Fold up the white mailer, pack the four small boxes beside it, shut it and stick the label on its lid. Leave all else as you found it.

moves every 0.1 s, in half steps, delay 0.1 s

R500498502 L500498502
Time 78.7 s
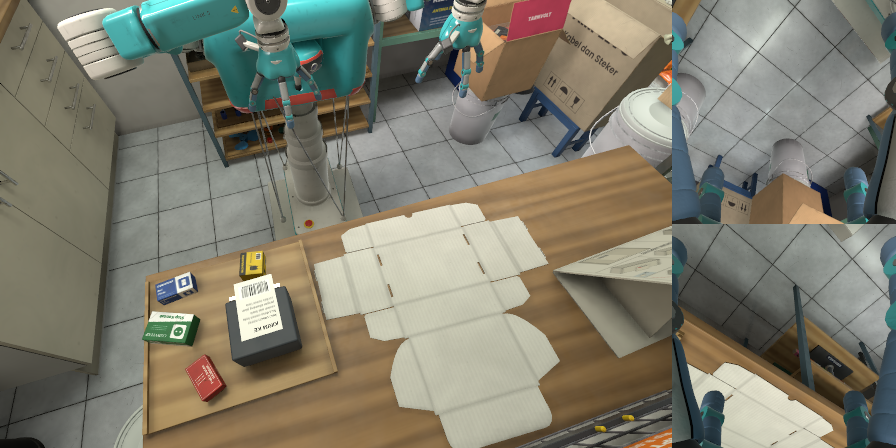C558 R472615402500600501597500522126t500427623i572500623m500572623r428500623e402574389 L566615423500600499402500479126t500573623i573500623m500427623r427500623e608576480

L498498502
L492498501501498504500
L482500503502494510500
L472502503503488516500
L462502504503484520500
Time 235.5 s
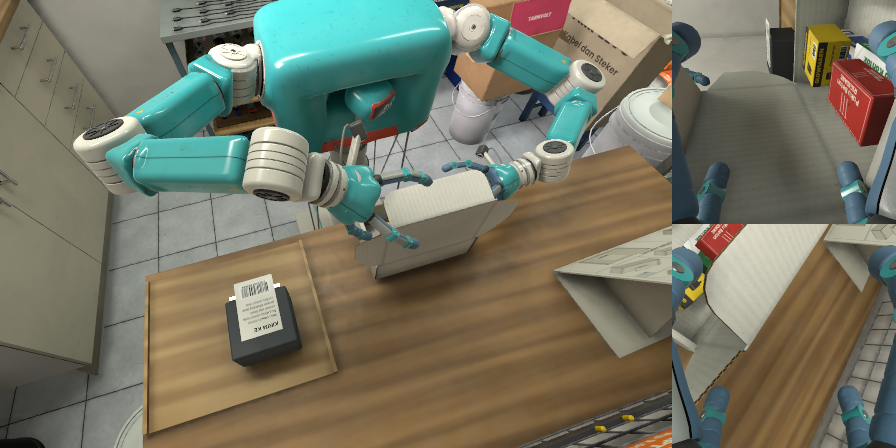C558 R520606323572567517530491405116t500435624i566500623m500565623r434500623e418589339 L563640352406518471491571570118t500566623i565500623m500434623r435500624e649633430

R446542574487484508500
R448544578487482508500e445500534
R451542573489482506500e449498535 Lr487500495
R469526546493490505500 Lt500504499
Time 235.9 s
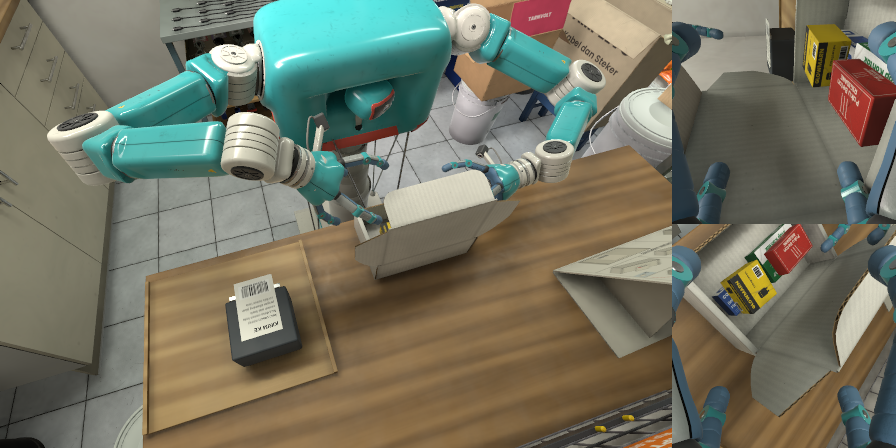C558 R507615339566573518542484411117t500435624i566500623m500565623r434500623e404590346 L563640352406517471491571570118t500566623i565500623m500434623r435500624e649633430

R490508516498496502500
hold
hold
hold
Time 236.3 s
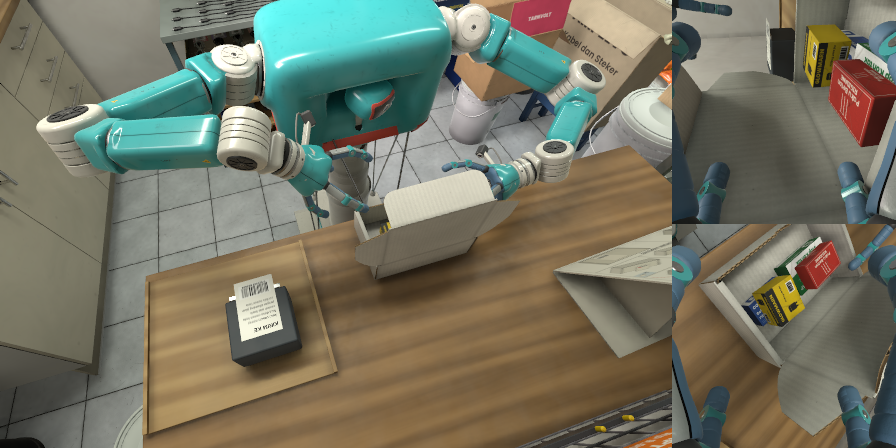C558 R503618345564574519547482413117t500435624i566500623m500565623r434500623e400590348 L563640352406517471491571570118t500566623i565500623m500434623r435500623e649633430

hold
R502498498
R501498496
Lt500503500
hold
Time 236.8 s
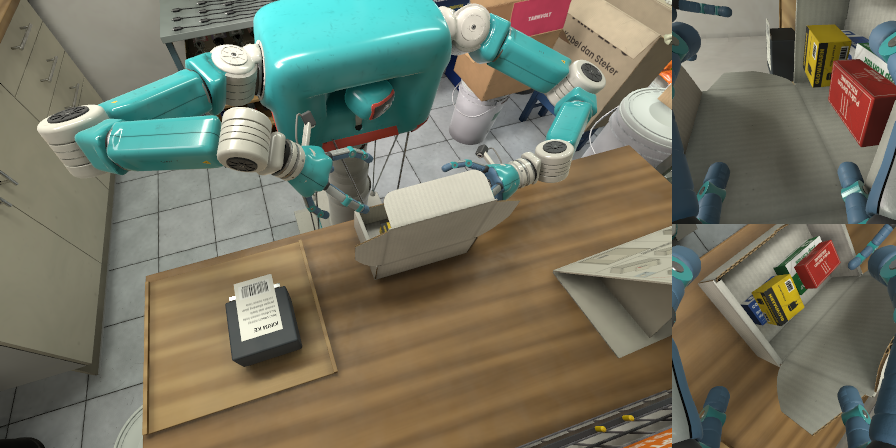C558 R503618344564574519547482413117t500435624i566500623m500565623r434500623e400590348 L563640352406517471491571570118t500566623i565500623m500434623r435500623e649633430

hold
R513516518486484514500 Lr487500495
R527536538470466527500
R534544545463460533500 Lt500502499
R534546545463460535500
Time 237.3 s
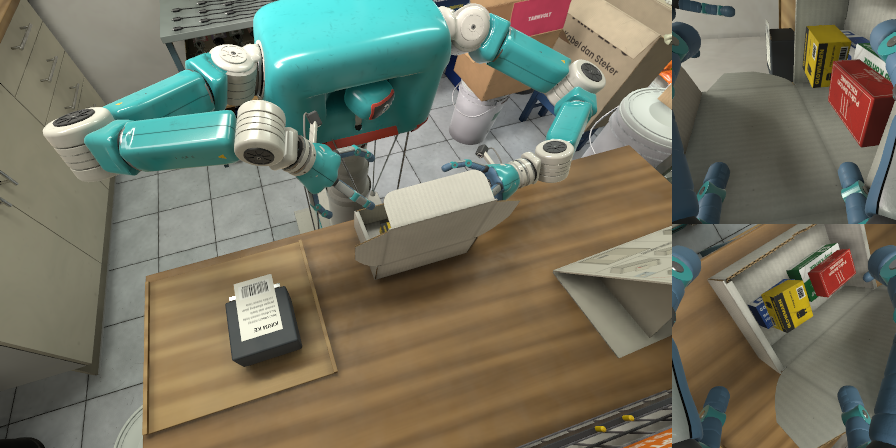C558 R507624349551584517562477425117t500435624i566500623m500565623r434500623e411588342 L563640352406517471491571570119t500567623i565500623m500434623r434500623e649633430

R536548543468464538500
R543552539472468539500 Lt500502499
R554558533479478544500
R565564528484488547500e666486486 Lt500502499
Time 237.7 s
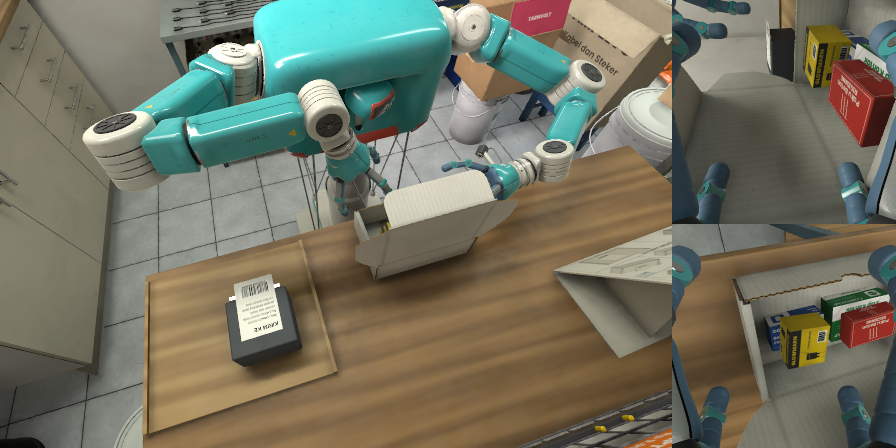C558 R513634357527596507583481447117t500435624i566500623m500565623r434500623e429585336 L563640352406517471491571570118t500566623i565500623m500434623r434500623e649633430

R567570523490494536500e644500498
R560572518495498519500e608522504 Lt500502499
R540572511497500507500e565538501
R526572508
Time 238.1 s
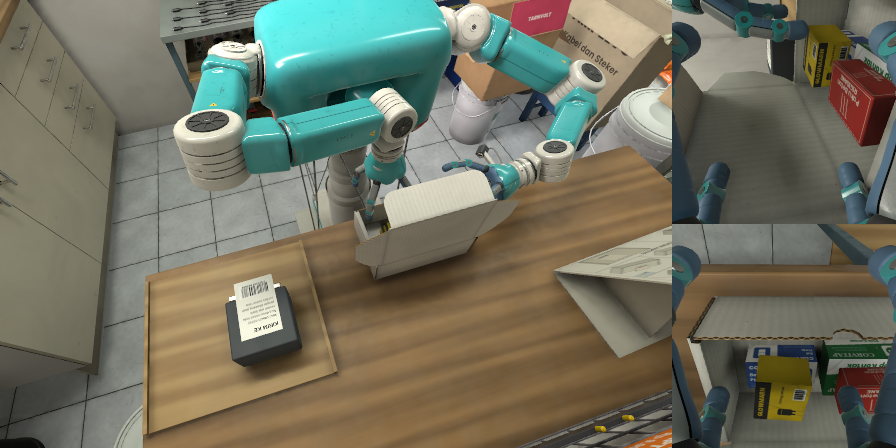C558 R527651363500600499588500453117t500435624i566500623m500565623r434500623e462588336 L563640352406517471491571570118t500566623i565500623m500434623r434500623e649633430

R513570504
R504564499
R498548500
R500526500
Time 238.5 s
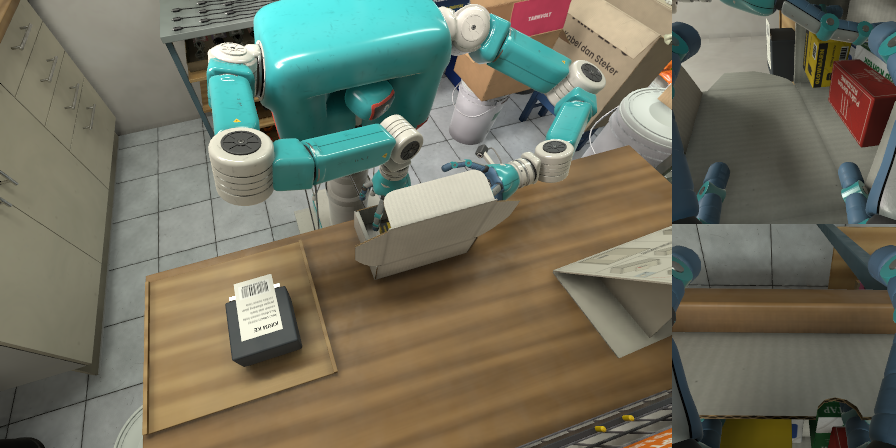C558 R529664363500600499588500453117t500435624i566500623m500565623r434500623e465595336 L563640352406517471491571570118t500566623i565500623m500434623r434500623e649633430

R500514500 Lt500502500
R500514500
R500516500m500501500
R500522500t500500499 L502508500
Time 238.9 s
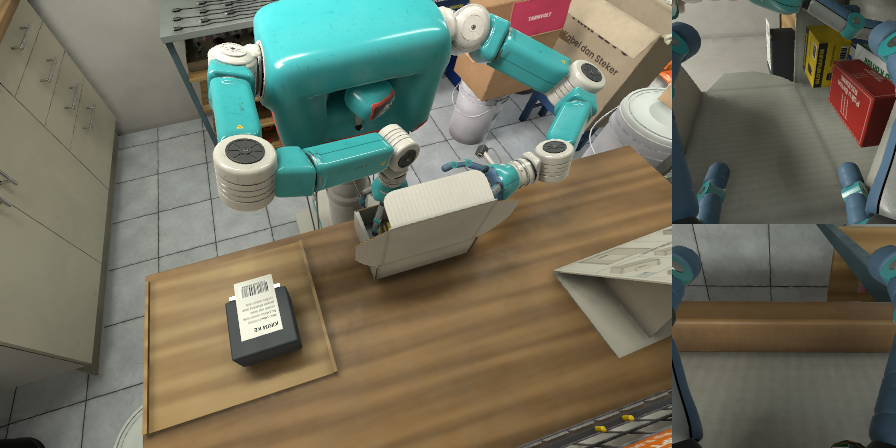C558 R529668363501600498588498453117t500435624i566500623m500565623r434500623e465598335 L563640352406518471491571570118t500566623i565500623m500434623r434500623e649633430

R498522498505498503500r501500500 L502496498
L502482498r489500495
L502470498t500499500
Rm500501500 L504464501r500500499
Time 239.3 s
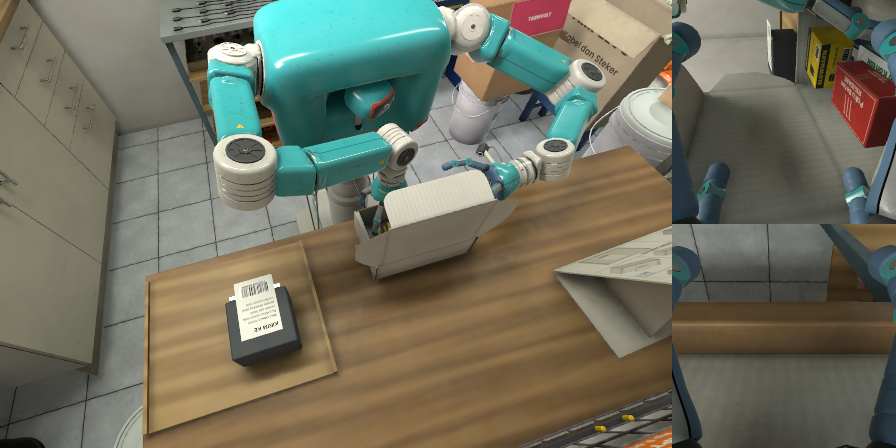C558 R529668363502600496588496453117t500435623i566500623m500565623r434500622e465598335 L563637352406518471491570571119t500567623i565500623m500434623r425500620e650631430

Rr502500501 L525468514r508500503e510492523
Rm500502500 L547476527502500500500t500499500r510500504e516492546
Rr502500502 L562484532511498492500
Rm500502501 L567486527521494482500
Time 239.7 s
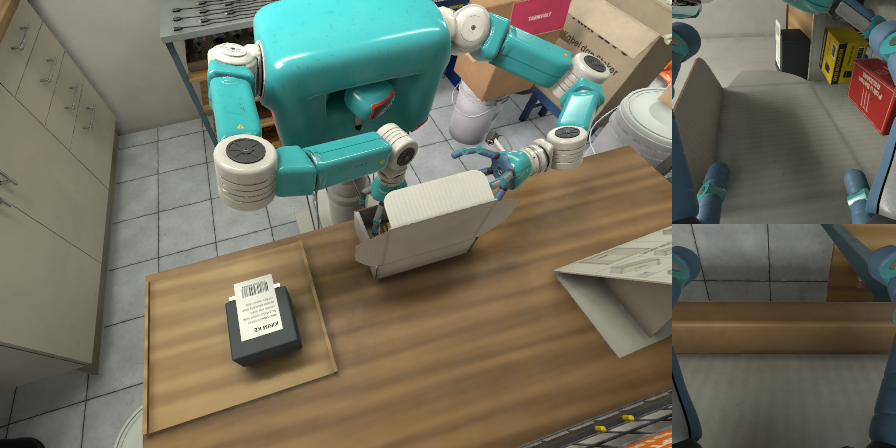C558 R529669363502600496588496453117t500435623i566500623m500565622r434500622e465598335 L570632356406519471492569572118t500566623i565500623m500434623r431500622e653627437

L572490520534490474500
L576494516543486466500
L577496511547486464500
L571496500545486466500
